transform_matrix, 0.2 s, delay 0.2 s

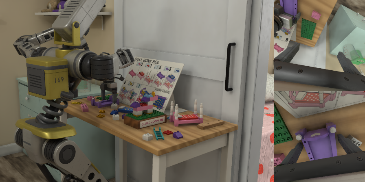R 438 164 16, 0 0 -100, -15 -99 0, 102. L 418 360 263, 44 0 -90, 0 100 0, 110. Base. Camera -848 -1238 498, 72 66 -21, 68 -74 1
right matrix: 0.989 -0.146 0.003 0.438 -0.146 -0.989 0.001 0.164 0.003 -0.001 -1.000 0.016; gripper: 0.102
left matrix: -0.899 0.001 0.438 0.418 0.000 1.000 -0.002 0.360 -0.438 -0.002 -0.899 0.263; gripper: 0.110
base: 0.000 0.000 0.000

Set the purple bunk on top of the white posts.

right matrix: 0.989 -0.146 0.003 0.439 -0.146 -0.989 0.001 0.163 0.003 -0.002 -1.000 0.015; gripper: 0.073
